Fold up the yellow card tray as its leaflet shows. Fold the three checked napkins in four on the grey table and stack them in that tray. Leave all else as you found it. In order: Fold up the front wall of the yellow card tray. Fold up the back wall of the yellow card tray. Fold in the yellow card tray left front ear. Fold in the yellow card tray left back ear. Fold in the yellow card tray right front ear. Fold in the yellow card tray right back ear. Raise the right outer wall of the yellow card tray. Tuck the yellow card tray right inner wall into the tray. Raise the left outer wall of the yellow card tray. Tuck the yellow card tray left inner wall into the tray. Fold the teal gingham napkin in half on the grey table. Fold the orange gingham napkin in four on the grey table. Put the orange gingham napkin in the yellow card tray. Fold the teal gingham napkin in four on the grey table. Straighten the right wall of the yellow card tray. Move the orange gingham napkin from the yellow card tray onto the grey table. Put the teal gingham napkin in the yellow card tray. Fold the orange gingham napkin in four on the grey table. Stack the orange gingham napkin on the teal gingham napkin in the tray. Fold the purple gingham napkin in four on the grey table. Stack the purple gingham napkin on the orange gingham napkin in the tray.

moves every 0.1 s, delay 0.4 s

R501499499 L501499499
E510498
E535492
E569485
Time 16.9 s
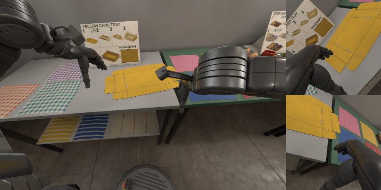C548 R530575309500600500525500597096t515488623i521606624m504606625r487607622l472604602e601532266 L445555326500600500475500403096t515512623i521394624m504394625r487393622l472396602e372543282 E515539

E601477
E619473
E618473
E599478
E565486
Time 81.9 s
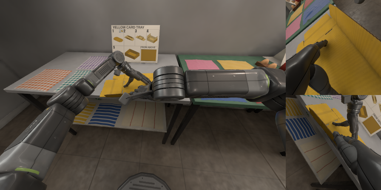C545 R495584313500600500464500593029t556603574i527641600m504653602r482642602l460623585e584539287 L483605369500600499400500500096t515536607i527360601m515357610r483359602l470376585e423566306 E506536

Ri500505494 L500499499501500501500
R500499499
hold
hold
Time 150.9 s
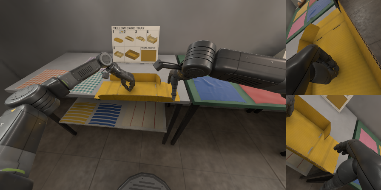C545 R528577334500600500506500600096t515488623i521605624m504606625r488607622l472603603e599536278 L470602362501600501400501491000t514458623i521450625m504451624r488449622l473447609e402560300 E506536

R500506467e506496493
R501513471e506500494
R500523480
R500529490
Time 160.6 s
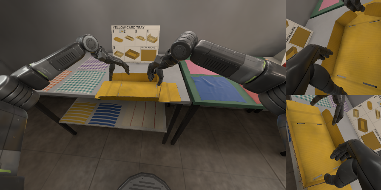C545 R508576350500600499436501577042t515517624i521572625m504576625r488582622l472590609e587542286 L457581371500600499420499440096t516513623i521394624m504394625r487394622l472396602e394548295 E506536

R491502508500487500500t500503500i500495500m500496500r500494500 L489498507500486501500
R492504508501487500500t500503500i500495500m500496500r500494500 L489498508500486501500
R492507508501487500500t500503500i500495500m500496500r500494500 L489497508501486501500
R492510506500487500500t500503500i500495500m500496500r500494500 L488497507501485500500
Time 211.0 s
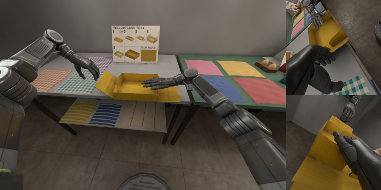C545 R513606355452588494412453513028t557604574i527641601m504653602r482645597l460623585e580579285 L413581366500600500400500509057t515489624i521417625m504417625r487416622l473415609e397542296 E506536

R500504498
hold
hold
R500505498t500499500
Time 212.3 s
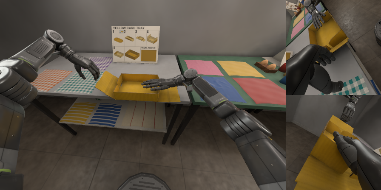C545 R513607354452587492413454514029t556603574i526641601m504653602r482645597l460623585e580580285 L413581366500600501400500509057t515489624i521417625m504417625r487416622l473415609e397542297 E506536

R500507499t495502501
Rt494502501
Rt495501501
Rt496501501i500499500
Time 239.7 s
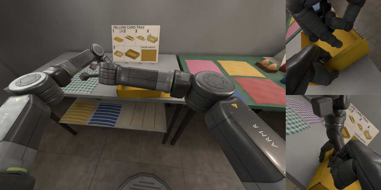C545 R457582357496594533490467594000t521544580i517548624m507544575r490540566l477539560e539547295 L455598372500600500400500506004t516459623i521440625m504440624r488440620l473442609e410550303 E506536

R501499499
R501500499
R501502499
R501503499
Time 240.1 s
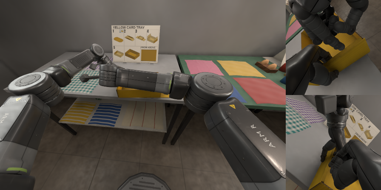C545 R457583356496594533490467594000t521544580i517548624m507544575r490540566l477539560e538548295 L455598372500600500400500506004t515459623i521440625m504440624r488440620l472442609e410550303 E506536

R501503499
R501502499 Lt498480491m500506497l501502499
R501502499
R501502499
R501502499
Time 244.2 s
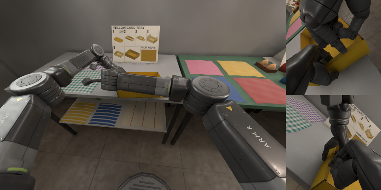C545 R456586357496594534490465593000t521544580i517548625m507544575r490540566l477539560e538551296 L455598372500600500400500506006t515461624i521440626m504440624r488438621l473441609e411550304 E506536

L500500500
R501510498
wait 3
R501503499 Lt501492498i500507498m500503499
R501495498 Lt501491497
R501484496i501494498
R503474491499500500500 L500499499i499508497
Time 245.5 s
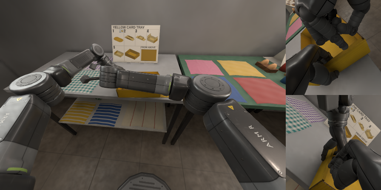C545 R457583356496594533490467594000t521544580i518544623m507544575r490540566l477539560e538550295 L455598372500600500400500506005t515460624i522440626m504440624r488438621l473439609e411550303 E506536

R514506463i499502501e512498501 L500499498
R515507464498501500500e513489499 L500499498500501500500
R520511469498501500500e517491499 L500499497500502500500
R524514472 L500499497500503500500
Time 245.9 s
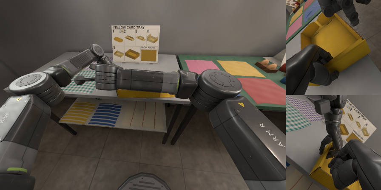C545 R460579344497595530491470595000t521544580i518546624m507544575r490540566l477539560e542546296 L455598372500600500400500506005t515461624i521441625m504441624r488438621l473440609e411550303 E506536

R528519478498500499500 L499500497
R530519481 L499499498500502500500
R530520483 L499499498500503500500
R530520482499499500500 L499499498500503500500
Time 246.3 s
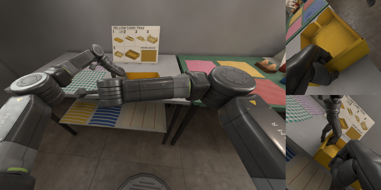C545 R467583331498596528493472596000t521544580i517547624m507544575r490540566l477539560e548543296 L455599372500600500400500507005t515461624i521441625m504441624r488438621l473439609e411550304 E506536

R530520482e528510496 L499499497500503501500
R530519482e526508495 L499499497500503501500
R530519482e528509495 L499499497500503500500
R530520482499499500500e528511493 L499499497500503500500
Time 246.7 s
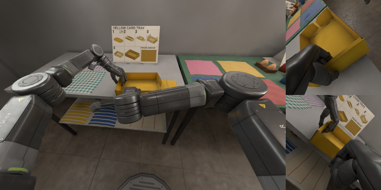C545 R478591324498596527492473596000t521544580i517547624m507544575r490540566l477539560e559548296 L454599372500600500401500511005t515461624i521441625m504441624r488438621l473439609e411551304 E506536

R530520483 L499499497500503500500
R530519483 L499499497500503500500
R529519483 L499499497500503500500
R526517484500499499500
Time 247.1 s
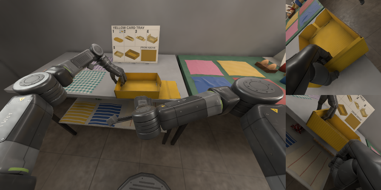C545 R490599316498596526491474596000t521544580i517547624m507544575r490540566l477539560e570551294 L453598371500600500401500515005t515461624i521440625m504441624r488438621l473439609e412550304 E506536

R521514487e519505491 L499499498500502500500
R515510490
R508504495
R503501498
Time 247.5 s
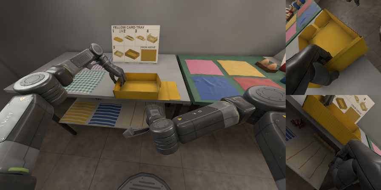C545 R501607310497597526491474596000t521544580i517547624m507544575r490540566l477539560e581556290 L453598370500600500402500519005t515461624i521440625m504441624r488438621l473439609e412550304 E506536

hold
hold
hold
hold
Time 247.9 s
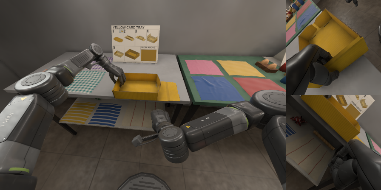C545 R506611307498597526490474596000t521544580i517547624m507544575r490540566l477539560e586558287 L452598370500600500402500520005t515461624i521440625m504441624r488438621l473439609e413551304 E506536

L501499497
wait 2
L500499499
Lt499491498m501502499
hold
Rt500500502i500503501
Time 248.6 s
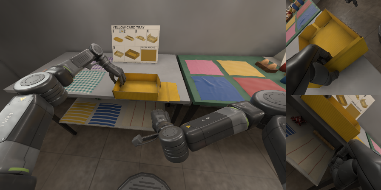C545 R506611307498597526490474596000t521544580i517547624m507544575r490540566l477539560e587558287 L452598370500600499402500520005t515461624i521440625m504441624r488438621l473439609e412551304 E506536

Rt499499516i499517504m499501510r500499505
Rt497482537i500538504m498510531r499502526l501498514
Rt495454541i502548500m498539547r498529550l499510538
Rt495449526i504535497m498559538r498557548l495543546
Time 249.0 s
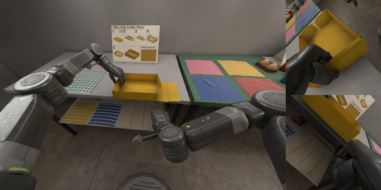C545 R506611307498597526490474596000t521544580i517548624m507544575r490540566l477539560e587558287 L452598370500600500402500520005t515461624i521440625m504441624r488438621l473439609e412551304 E506536

Ri504518497m499551518r499557528l494564527
Rt499482498i503511497r499540505l496553505
Ri501507498m500509499r500515498l500523496
Rr500508498l500507497
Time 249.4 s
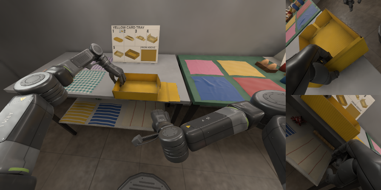C545 R506611307498597526490474596026t518528617i517583629m505554607r489543595l478536577e587558287 L452598370500600500402500520005t515461624i521440625m505441624r488438621l473439609e412551304 E506536

Rl500504498
Ri501502499r500503500
Ri502502499
hold
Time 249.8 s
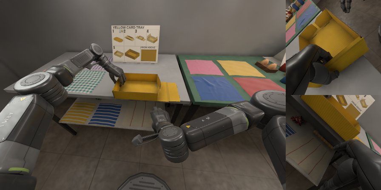C545 R506611307498597526490474596096t515489623i521605624m504605625r488603622l473600605e587558287 L452598370500600500402500520005t515461624i521440625m505441624r488438621l473439609e412551304 E506536

hold
Ri501503499
Ri501503499
hold
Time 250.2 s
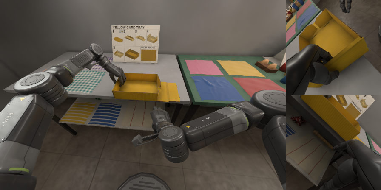C545 R506611307498597526490474596096t515488623i522604625m504606625r488607621l472604603e587558287 L452598370500600500402500520005t515461624i521440625m505441624r488438621l473439609e412551304 E506536

Ri500503499
hold
hold
Ri500502499
Ri500502499
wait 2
L500499497
L500499496
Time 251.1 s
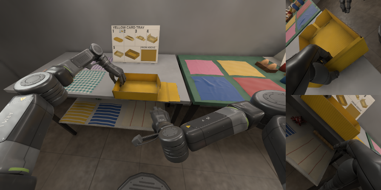C545 R506611307498597526490474596096t515488623i523607624m504606625r488607622l472604602e587558287 L452598370500600500402500520005t515461624i521440625m505441624r488438621l473439609e412551304 E506536

L500499494
L500499492
L500499491
L499499491t500490496i500507498
L500499493
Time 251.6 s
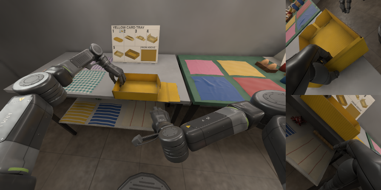C545 R506611307498597526490474596096t515488623i523606624m504606625r488607622l472604602e586558287 L452598370500600500402500520005t515461624i521440625m505441624r488438621l473439609e411551304 E506536

L500499494
hold
hold
hold
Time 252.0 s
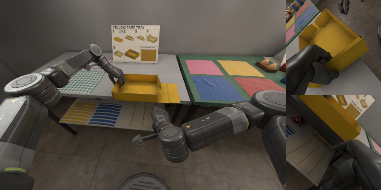C545 R506611307498597526490474596096t515488623i523606624m504606625r488607622l472604602e587558287 L452598367500600500402500520005t515461624i521440625m505441624r488438621l473439609e407551302 E506536

Ri499503499
Ri500503499
hold
Ri501502499
Ri501502499
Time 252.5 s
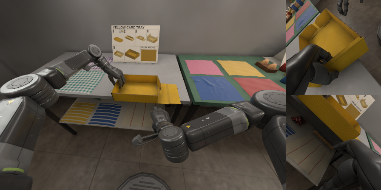C545 R506611307498597526490474596096t515488623i523606624m504606625r488607622l472604602e587558287 L452598366500600500402500520005t515460624i522440626m505441624r488438621l473439609e405551302 E506536

hold
hold
hold
hold
Lt500496499i499504499m500501500
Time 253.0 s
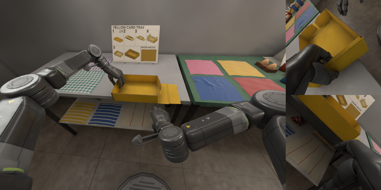C545 R506611307498597526490474596096t515488623i523607624m504606625r488607622l472604602e587558287 L452598366500600500402500520005t515460624i522440626m505441624r488438621l473439609e405551302 E506536

Lt500499500i500501500m500501500
Lt500501500i500499500m500499500r500499500l500499500
Lt500501500i500498500m500498500r500498500l500498500
Lt500502500i500497500m500497500r500497500l500497500
Lt500503500i500497500m500497500r500496500l500496500
Lt500509500i500495500m500494501r500495500l500495500
Li500498500m500496501l500496500
Lm500498500r500500501l500497500
Lr500502501
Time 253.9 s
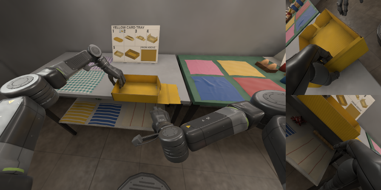C545 R506611307498597526490474596096t515488623i523607624m504606625r488607622l472604602e587558287 L452598366500600499402500520010t515463624i521437626m505439624r488436621l473438609e405551302 E506536

hold
hold
L501496499
L501492499
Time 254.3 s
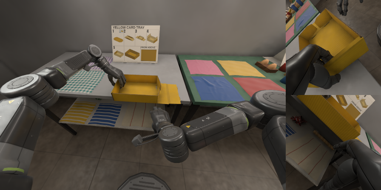C545 R506611307498597526490474596096t515488623i523607624m504606625r488607622l472604602e587558287 L452598366500600499402500520022t515471624i521434626m504434625r488431621l473433609e405551302 E506536

L501485499
L500480499
L501476499
L501473498
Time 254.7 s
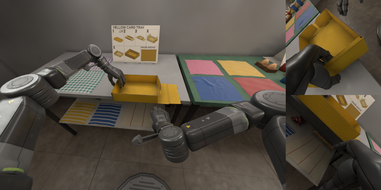C545 R506611307498597526490474596096t515488623i523607624m504606625r488607622l472604602e587558287 L452598366500600499402500520022t515472624i521434626m505434625r488434622l473432609e405551302 E506536

L503473498500499500500e504485500
L507475496500497500500
L513481495500495500500
L518490493500493500500
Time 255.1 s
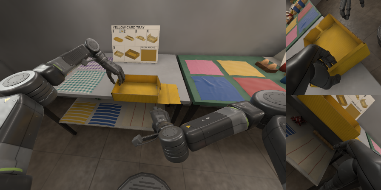C545 R506611307498597526490474596096t515488623i523607624m504606625r488607622l472604602e587558287 L452590366500600500402500520022t515472624i521434626m505434625r488434622l473432609e406548302 E506536

L519496493500492500500
L516498493501493500500
L511498495501495500500
hold
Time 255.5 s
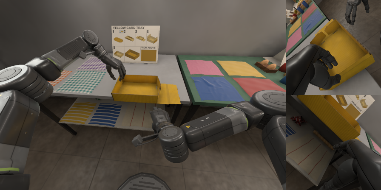C545 R506611307498597526490474596096t515488623i523607624m504606625r488607622l472604602e587558287 L455582365500600499401500515022t515472624i521434626m505434625r488434622l473432609e406543301 E506536

hold
hold
hold
hold
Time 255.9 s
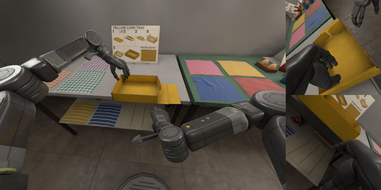C545 R506611307498597526490474596096t515488623i523607624m504606625r488607622l472604602e587558287 L461582363500600500400500507022t515472624i521434626m505434625r488434622l473432609e403543300 E506536

R505501499i500507497 L504500497500499500500t500496500i500507499m499504500r500506500l500504500
R509504499 L509501496500497500500
R515507498500499501500i501507497 L514503495500495500500t500496500i500506500m500504501r500506500l500504500
R518509499i501506497 L517504494500494500500t500496500i500505500m500504500r500506500l500504500
R521511499500498501500i501506496 L519506493500493500500t500496500i500505500m500504500r500506500l500504500e499498500
R522511499i500506496 L520508493500493500500t500496500i500506500m500505500r500506499l500504500
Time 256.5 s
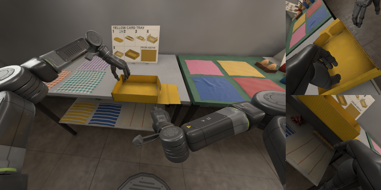C545 R508611307498597526490474596096t515488623i523611622m504606625r488607622l472604602e587558287 L462582363500600500400500506018t515470624i521438626m504436625r488436622l472434609e403543300 E506536

R523512499501499500500i500506496e525501482 L517512494500495500500t500496500i500505500m500504500r500506499l500504500
R524512500501499500500 L514516494500496500500t500496500i500504500m500505500l500504500
R523512500501498500500i501506496 L509520496t500496500m500505500l500504500
R523511499i501506496 L506521497t499496500m500505500l500505500
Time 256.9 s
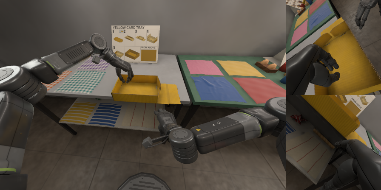C545 R514615307497597526488474596096t515488623i524617619m504606625r488607622l472604602e595560282 L468584360500600500400500497007t515465624i521445625m504441625r488444622l472439609e402543299 E506536

R521511499i501506496 L503521498i500501499m500501500
R519510500501499500500i501506496 L502519498t501490497i499506498m500502499
R516508500i500506496e514499484 L501516498t503478490i498513494m501505497
R512506499500499501500i500506496e511497487 L501511498t503475488i498515494m501507497
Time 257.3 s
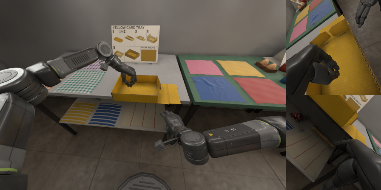C545 R524621307496596527486473595096t515488623i524620618m504606625r488607622l472604602e605561274 L473591359500600500400500492000t515461624i521448626m504447625r488449621l472444609e402544300 E506536

R507503499i500506496 Lt502485494i499510496m500503499
R502500499500500500500i501506496 Lt502496498i501506498m500501500
Ri501505495 Lt501501500i501503499m500499500
Ri501505495
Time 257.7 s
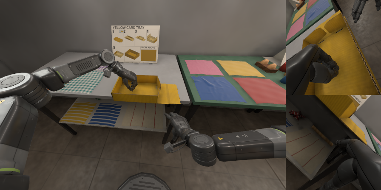C545 R531625307496596527485472595096t515488623i525624615m504606625r488607622l472604602e612562266 L474599359500600500400500492000t514456623i520449626m504450624r488449621l472447609e401549300 E506536

Ri500505495 Li500502499
Ri500506495 L500499499
Lm500501500
R499499500i501505495 L499499500
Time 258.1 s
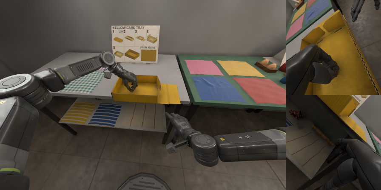C545 R532625307495596527485473595096t515488623i525629611m504606625r488607622l472604602e614561264 L474600359500600500400500492000t514458623i521449626m504449625r488449621l472447609e401549300 E506536

Ri501505495 L499499500
Ri501505495
hold
Ri500505495
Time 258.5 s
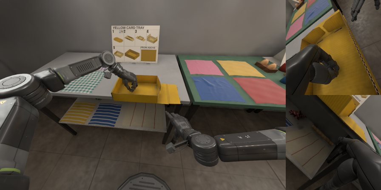C545 R532625307495596527485473595096t515488623i525635607m504606625r488607622l472604602e613561264 L474600359500600500400500492000t514458623i522448626m504449625r488449621l472447609e401549300 E506536

Ri500505494
Ri500505494
Ri501504494
Ri501504494
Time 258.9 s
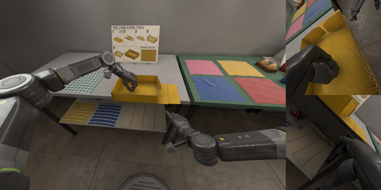C545 R532625307495596527485473595096t515488623i526639602m504606625r488607622l472604602e613561264 L474600359500600500400500492000t514458623i522448626m504449625r488449621l472447609e402549300 E506536

hold
Ri500504495
Li499503499
hold
Ri501500500
Ri500499501 Li500503499
hold
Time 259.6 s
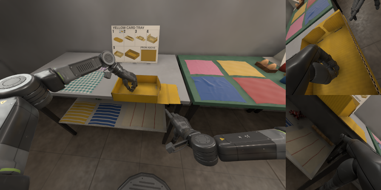C545 R532625307495596527485473595096t515488623i527644597m504606625r488607622l472604602e613561264 L474600359500600500400500492000t514458623i522448626m504449625r488449621l472447609e401549300 E506536

Ri500499501
Ri500498502
hold
L500500499
L500503499
L501507499
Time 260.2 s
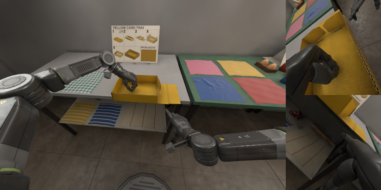C545 R532625307495596527485473595096t515488623i527644596m504606625r488607622l472604602e613561264 L474600359500600500400500492000t514458623i522449626m504449625r488449621l472447609e401549300 E506536

L501509499501500500500
L500509499
L499510499t502484494i499508497m500503498
L499511499t505471486i498516493m500507496
L499512499t506465481i497519490m501508495
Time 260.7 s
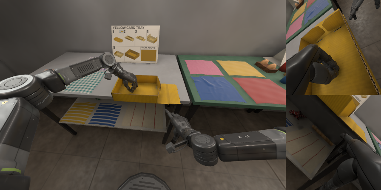C545 R532625307495596527485473595096t515488623i527643597m504606625r488607622l472604602e613561264 L474601359500600500400500492000t514459624i521450625m504449625r488449621l472447609e402550300 E506536

L498512499
Lt507469482i498517491
L497512498
hold
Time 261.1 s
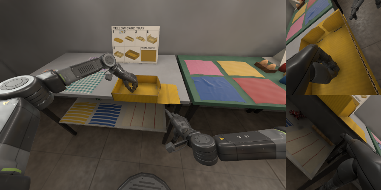C545 R532625308495596527485473595096t515488623i527643597m504606625r488607622l472604602e613561265 L475602360501600501400501492000t513455623i521452625m504450624r488449621l472447609e402551301 E506536

hold
L497513499
hold
hold
